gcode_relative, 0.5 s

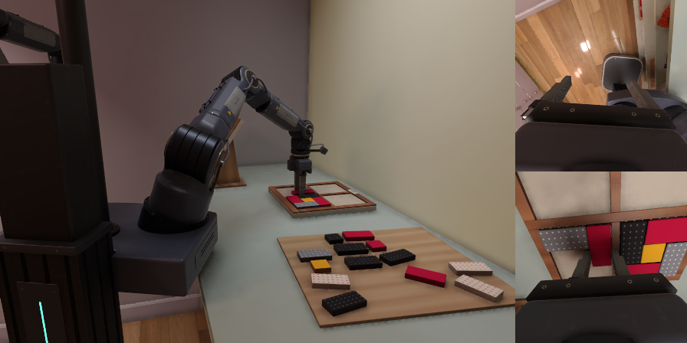R 570 -431 41, 0 0 -100, -93 -37 0, 38. L 341 287 314, 0 0 -100, 0 -100 0, 110. Base. Camera -722 -454 436, 96 13 -25, 14 -99 -1

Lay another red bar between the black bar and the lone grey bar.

T1 G91 G1 X-0.3 Y-0.2 Z0.5 A0.1 B0.1 C0.0 S53.3
